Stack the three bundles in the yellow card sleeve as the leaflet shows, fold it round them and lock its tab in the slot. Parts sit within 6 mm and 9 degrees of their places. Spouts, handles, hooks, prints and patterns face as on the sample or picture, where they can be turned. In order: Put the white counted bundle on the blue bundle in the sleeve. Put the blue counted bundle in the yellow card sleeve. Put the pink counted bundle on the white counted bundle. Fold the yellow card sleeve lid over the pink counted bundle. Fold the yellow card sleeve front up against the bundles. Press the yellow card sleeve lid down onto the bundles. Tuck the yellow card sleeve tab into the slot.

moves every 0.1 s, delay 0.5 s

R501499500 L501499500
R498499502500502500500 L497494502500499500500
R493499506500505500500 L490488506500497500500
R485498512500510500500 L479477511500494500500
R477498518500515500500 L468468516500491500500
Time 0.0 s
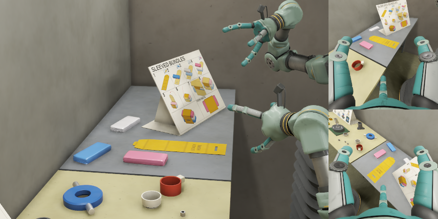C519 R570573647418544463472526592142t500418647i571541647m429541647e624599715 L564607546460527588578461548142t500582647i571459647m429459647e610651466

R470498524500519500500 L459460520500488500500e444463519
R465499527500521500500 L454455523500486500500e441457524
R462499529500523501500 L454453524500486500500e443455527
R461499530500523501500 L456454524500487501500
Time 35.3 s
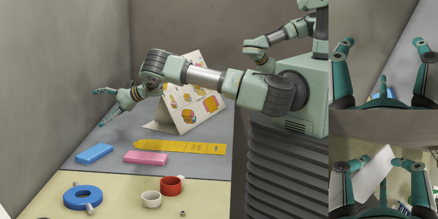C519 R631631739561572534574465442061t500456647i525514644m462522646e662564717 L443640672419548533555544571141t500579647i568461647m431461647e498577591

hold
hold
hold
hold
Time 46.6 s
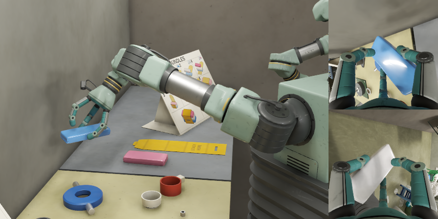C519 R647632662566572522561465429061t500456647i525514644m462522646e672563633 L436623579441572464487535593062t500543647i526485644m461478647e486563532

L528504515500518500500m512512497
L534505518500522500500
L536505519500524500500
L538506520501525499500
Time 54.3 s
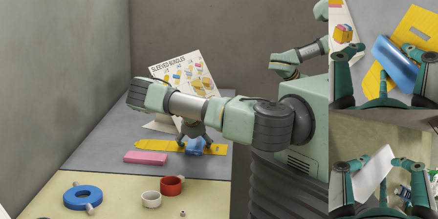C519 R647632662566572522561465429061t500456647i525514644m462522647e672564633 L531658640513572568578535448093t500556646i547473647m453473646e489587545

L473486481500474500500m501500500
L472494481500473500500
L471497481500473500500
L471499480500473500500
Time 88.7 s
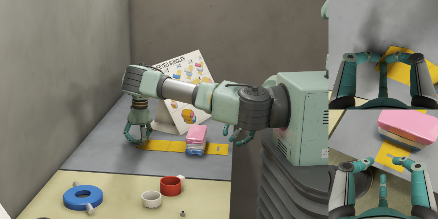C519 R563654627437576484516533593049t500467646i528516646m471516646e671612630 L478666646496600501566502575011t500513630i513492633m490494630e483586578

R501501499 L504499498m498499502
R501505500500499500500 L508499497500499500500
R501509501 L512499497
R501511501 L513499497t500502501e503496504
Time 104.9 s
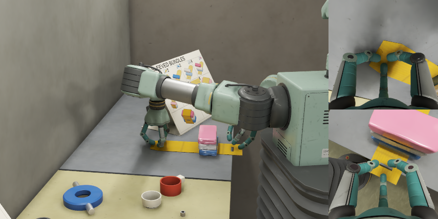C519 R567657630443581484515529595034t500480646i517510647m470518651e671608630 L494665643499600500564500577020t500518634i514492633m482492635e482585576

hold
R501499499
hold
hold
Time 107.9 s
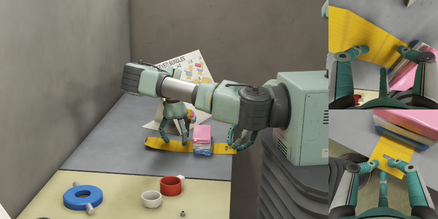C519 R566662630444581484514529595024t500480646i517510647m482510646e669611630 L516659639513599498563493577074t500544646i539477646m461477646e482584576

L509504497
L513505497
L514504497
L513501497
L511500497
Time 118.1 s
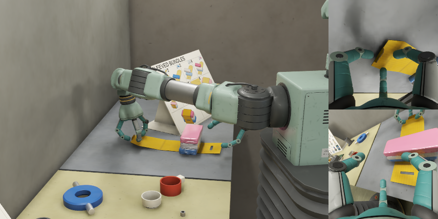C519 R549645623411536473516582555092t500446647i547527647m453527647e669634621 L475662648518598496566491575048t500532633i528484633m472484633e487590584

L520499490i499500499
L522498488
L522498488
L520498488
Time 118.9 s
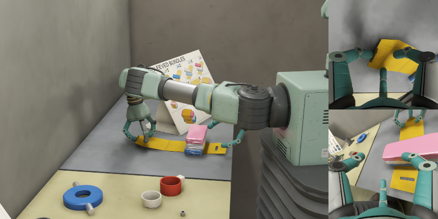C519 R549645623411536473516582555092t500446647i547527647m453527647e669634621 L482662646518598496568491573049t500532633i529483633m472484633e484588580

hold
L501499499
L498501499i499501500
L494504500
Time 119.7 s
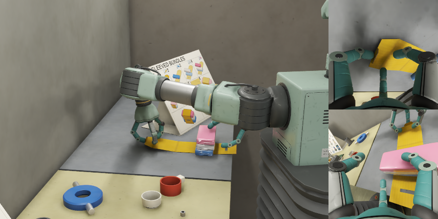C519 R549645623411536473516582555092t500446647i547527647m453527647e669634621 L490662642518598496568491573048t500532633i527484632m472484633e481587575

hold
hold
hold
hold
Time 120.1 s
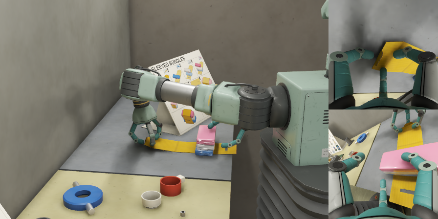C519 R549645623411536473516582555092t500446647i547527647m453527647e669634621 L488664642519598496568491573048t500533633i527484633m472484633e482588576

L501498500
hold
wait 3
R512497495498502499500e509504498 L504496499500496500500
R522498491495503497500 L506494500500493500500
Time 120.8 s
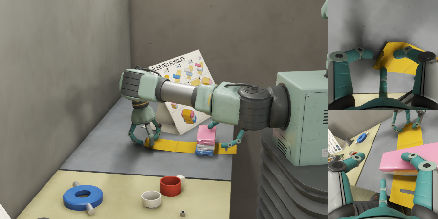C519 R549645623411536473516582555092t500446647i547527647m453527647e669634621 L487664643518598496568491573049t500533633i528484633m472484633e482588576

R527503490492505495500 L508493500500493500500
R524510490489505494500 L508493500
R514518493489506493500 L508495499
R505522495489505494500 L506497498
R497519498492504495500 L505498498
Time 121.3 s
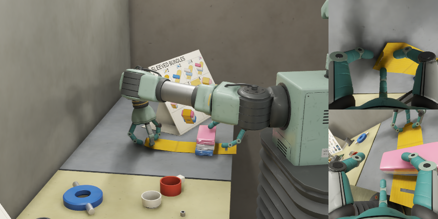C519 R550645622411536473517582555092t500446647i547527647m453527647e669634621 L487664643519598496567491574049t500533633i528484633m472484633e482588577

R493514499
R492507500
R493503500500500500500
R495500500
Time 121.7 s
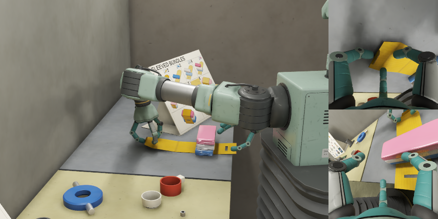C519 R556647620412539474524586546092t500446647i547527647m453527647e676636620 L489663643519598497563491577049t500533633i528484633m472484633e482588576

hold
hold
L500499499
R505496498501500500500 L498500499500500499500
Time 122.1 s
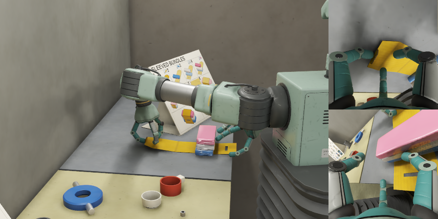C519 R554653620412541474530587539092t500446647i547527647m453527647e675638619 L490662643519598497563491577049t500533633i528484633m472484633e482588576

R510492498502499501500 L495501500
R513483498505498503500 L494502500500500498500
R511475499507496504500 L495502500500500497500
R503473501509495506500 L497502500500500497500
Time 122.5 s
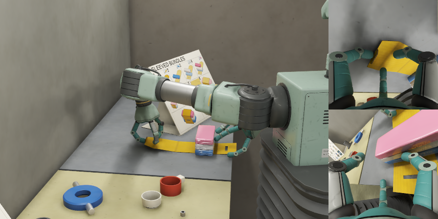C519 R553653620412541474529587539092t500446647i547527647m453527647e673638619 L490662643519598497563491577049t500533633i528484633m472484633e482588576

R493477502510495506500 L498502499500500497500
R482487503510495506500 L499501499
R475494504509496506500
R479498504
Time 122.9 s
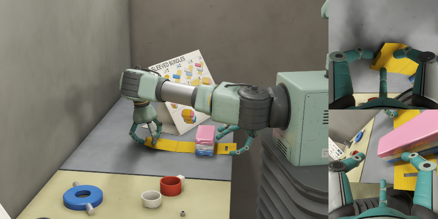C519 R556651620412540475528587541092t500446647i547527647m453527647e675638619 L489663643520598496563490577049t500533633i528484633m472484633e482588576

hold
hold
R500499499
hold
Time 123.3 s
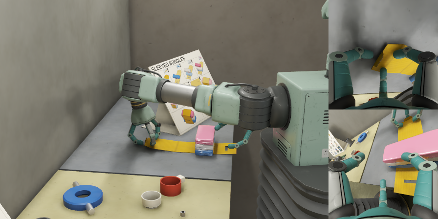C519 R553645621411538474520583552092t500446647i547527647m453527647e674635621 L488664643523597496562488577049t500533633i528484633m472484633e482590577

hold
R502504499 L504499498500500499500
R503508499 L508500498499500498500
R504509499 L510500498
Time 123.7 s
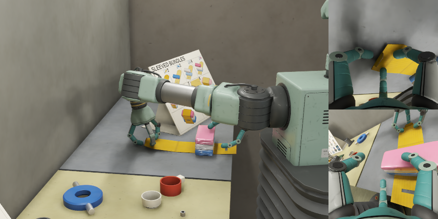C519 R549645622411536474517582555092t500446647i547527647m453527647e669635621 L488664643523597496562488577049t500533633i528484633m472484633e482590577

L511500498e503500503
L510499498500500500500e502499503
L510499497e501498501
L508498497501500501500e500499501
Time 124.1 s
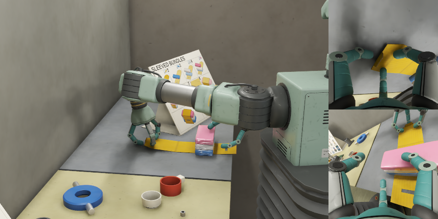C519 R549645622410536474517582555092t500446647i547527647m453527647e669635621 L488664643524597496562488577049t500533633i528484633m472484633e482590577

Ri500501500 L508495497e500498500
L508491498501500502500e500496500
L508488498500500503500e501494499
Ri500502500 L506488498e501495500
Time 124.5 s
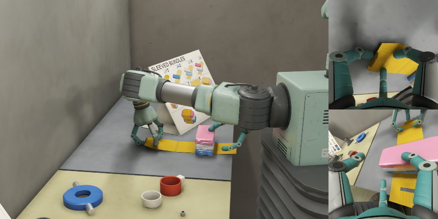C519 R549647622410536474517582555092t500446647i547527647m453527647e670637620 L491665643525597496562488577049t500533633i528484633m472484633e482589577

Le502497502
hold
hold
hold
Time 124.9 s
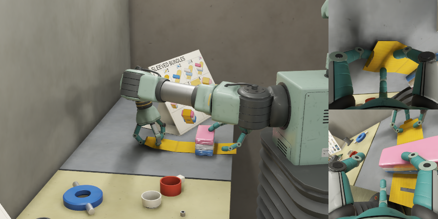C519 R549647622410536474517582555092t500446647i548526647m453527647e670637620 L493664642524597496562487577049t500533633i528484633m472484633e482589576

R501499499i499502500
hold
hold
R501500499
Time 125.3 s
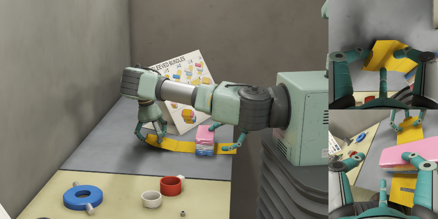C519 R549647622410536474517582555093t500446647i548527647m453527647e670637620 L494662642522598496562489577049t500533633i528484633m472484633e481587575

Ri499502500
hold
Ri499503500
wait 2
L505487498500500499500
Ri499504500 L510475498500500498500t500502502i502499503m498499503
L519460497t500501502
L527452495500500498500t500502502i503498504m497498504
L536445493499500495500t500502503i502499503m498499503
Ri498504500 L544443492498500490500t500503503i502499503m497498503
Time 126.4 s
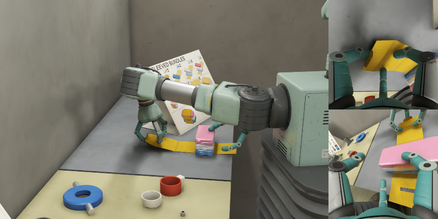C519 R549648622410536474517582555093t500446647i548527647m453527647e670637620 L494662642522597496563489577049t500533633i528484633m472484633e482587576

L551445491498500486500t500503504i502499504m497498504
Ri498505500 L556450490497500483500i502499504m498499503
L559458489497500482500
L560465489496500481500e503496504
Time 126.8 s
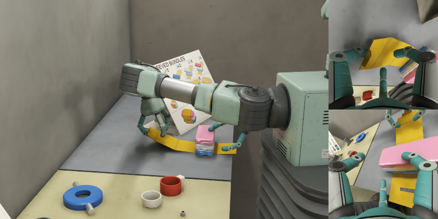C519 R549648622410536474517582555093t500446647i548527647m453527647e670637620 L498653642524597496562488577054t500534635i531482636m470483636e481583574

L562473488496500480500i498501500
L563481489497500480500t500499499i499501501m501500500
L561492489497500481500t500500499i497502497m502501498
L557502490497500483500t500498497i500500499m504502495
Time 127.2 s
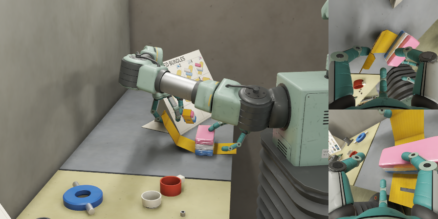C519 R549647622410536474516582555093t500446647i548527647m453527647e670637620 L513636639535593495560482578062t500537640i535480641m466480640e481577573

L546512491498500486500t500497499i497502500m503502500
L535518493498500490500t500495499i494503499m505503500
R501498499 L523523495500500495500i492504499m506503500
R503495498499501499500 L514524497500500500500t500495498i492505498m506503498
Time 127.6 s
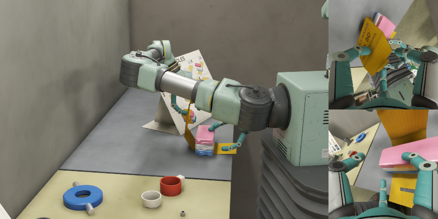C519 R549647622410536474516582556093t500446647i548527647m453527647e670637620 L532626636553584491556473579062t500537640i535480642m466480641e481577573

R515493495494503495500 L508523498501500506500t500495498i494504498m506503497
R531492492489505491500 L505522498502500510500t500495498i495503498m506503497
R546496489484508487500 L505520498502500513500t500496497i496502498m506503497
R555503487482510485500 L506519498503500514500t500496497i497502498m506503497
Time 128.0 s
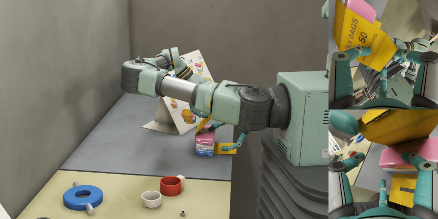C519 R549647622410536474516582556093t500446647i547527647m453527647e670637620 L548628633566574489551467579057t500535638i534481641m469483639e481583575

R554511486480511484500i500499500 L505519498503500516500t500495497i496502498m506503496
R548518487479512484500i501497500 L504519499503500517500t500488492i490506489m512506489
R532522490478514484500i501497500 L502517499503500515500t500488493i489506489m513507490
R517523494478515484500i501498500 L501514499502500513500t500486495i488507492m514507492
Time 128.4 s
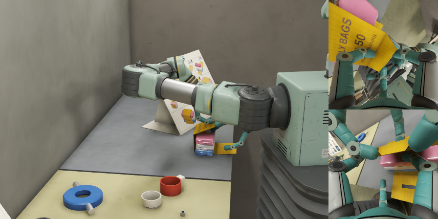C519 R552646621411538475521583551093t500446647i547529647m453527647e673635621 L551636633564576489552468579042t500531637i524486638m475486637e482585576

R503520498478515485500 L500509499502500510500i493503499
R496516501480514486500 L500504499501500508500t500497500i497501501m505502498e507491508
R493512502484512490500 L500498499t500510504i511493507m490494506
R493509502489509493500 L497492500t500511505i513492508
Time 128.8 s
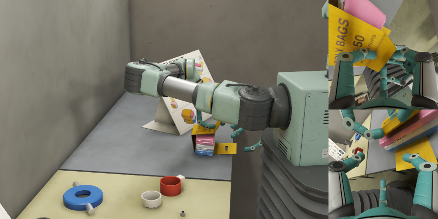C519 R569649618415547476539587530093t500446647i547530647m453527647e687633620 L552642632550586491557475578033t500526633i520489634m479489633e484583579

R493506502493506496500 L486484501500500499500t500511504i516490507m489494505
R493504501495504498500 L473477504500500496500t500503500m495497501
R492501501 L457477506499500495500t500504499i511494501m494497500
R491500501 L446481508499500494500t500501499i506497500m497498500
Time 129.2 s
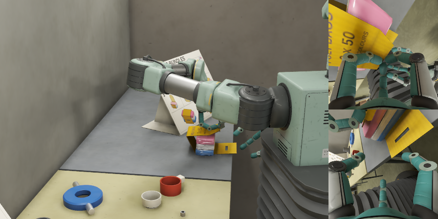C519 R572656617420555477556583502093t500446647i548528647m453527647e688634619 L552647632539592493560480577007t500514629i510494627m492495626e486581582

R490498501 L439491509499500494500t500505500i501500498m495497500
R491497501 L437501509499500494500t500505500i498501498m496497500
R494497500501499501500 L439511509499500494500t500505502i499501500m495497502
R497496499502498501500 L444518508499500494500t500503501i500500501
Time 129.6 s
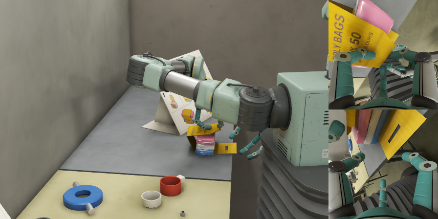C519 R570659618422558477561579489093t500446647i548528647m453527647e685634620 L550644633537593493560481578034t500526634i523486634m480489632e485579580

R500495498504497501500 L452521507499500494500t500504504i502499504m496498504
R502494497506496502500 L462520505499500494500i503498504m496498504
R503493496508495502500 L476514503500500495500t500504505i504498505m496498505
R504493496509494503500 L487509501500500496500i502499503
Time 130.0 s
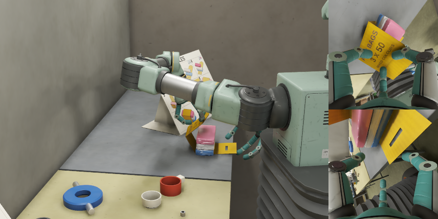C519 R567659618421558477561578487093t500446647i548528647m453527647e682635620 L531639636544589493559477578046t500530632i529483633m475485632e481580574

hold
hold
R502497499
Ri499499500
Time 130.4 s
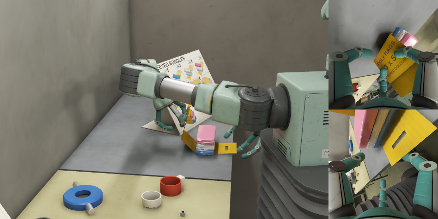C519 R566658618422558477561579491093t500446647i548528647m453527647e681634621 L514646639551586491557475578055t500535636i531482637m469482636e481584574

R501498499 Lt500501500
hold
R500497500500499501500 L505498498500500499500t500503503i502499503m498499503
R500494501500499503500 L510497497499499496500
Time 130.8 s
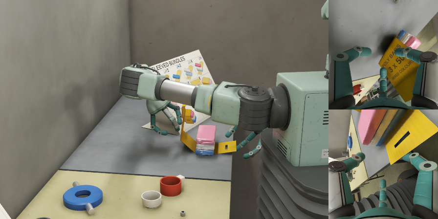C519 R567657617421557477559581500093t500446647i548528647m453527647e682633621 L511648640554584491556473578060t500537639i533481640m467481640e481586575

R500490502500497507500i499498500 L519495495499499493500t500504506i504498506m496498506
R500486501502496513500 L528493494498499490500t500503504i503498504m497498504e501503502
R499484501504494518500i500498500 L536492493498499489500t500504503i503498503m497498503
R497483500506494521500 L540492493498499489500t500503502
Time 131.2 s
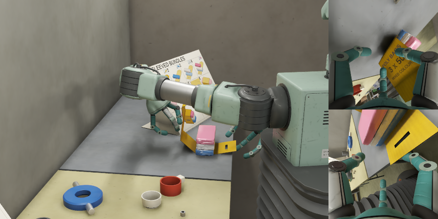C519 R567657617421557477559581500093t500446647i548528647m453527647e682633621 L511648640554584491556473578060t500538639i533481640m467481640e481586575

R495485500508494522500 L539492493499500490500t500503501
R491487500508494523500 L535493494499500491500t500502501
R488490500509495522500i501498500 L529494495
R485493500508496519500 L524495496500500496500t500499500
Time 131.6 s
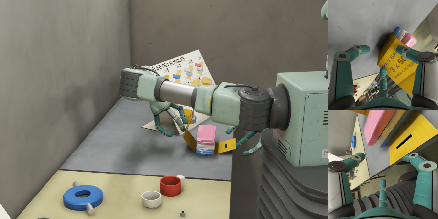C519 R566654618418551475552585502092t500446647i547528647m453527647e683634620 L516647638560580490553470579071t500543646i538478646m462478646e481587574

R485496500506498513500 L519497496500500501500
R485497500504499508500 L514499497501500508500
R487498500 L511501497502500514500
R490498500 L511503497503500519500
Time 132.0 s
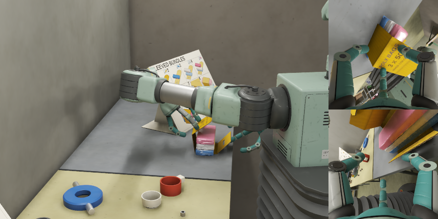C519 R564649618410533472531594512093t500446647i547528647m453527647e684641616 L528645637568573489549466580075t500546647i539477646m461477647e480588574

R493499500 L511504497503500520500m500501500
R495500500 L510505498504500521500
R496500499 L508505499504500518500
R496501499 L506506499503500515500
